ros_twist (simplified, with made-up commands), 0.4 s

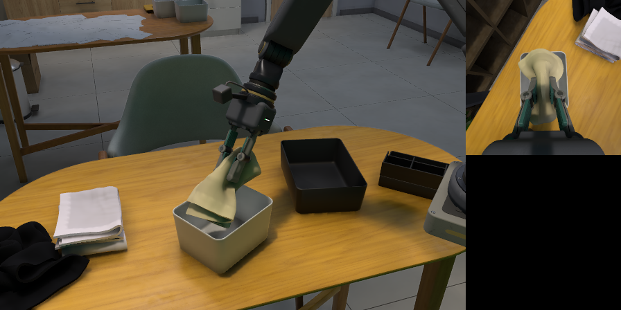R 525 17 160, 8 56 -83, 99 -14 0, 18. Camera 140 576 596, 48 -71 -51, -83 -56 0

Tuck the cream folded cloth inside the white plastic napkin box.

twist: {linear: {x: 0.002, y: 0.020, z: -0.173}, angular: {x: -0.49, y: 0.05, z: -0.01}}
gripper: {position: 0.009}
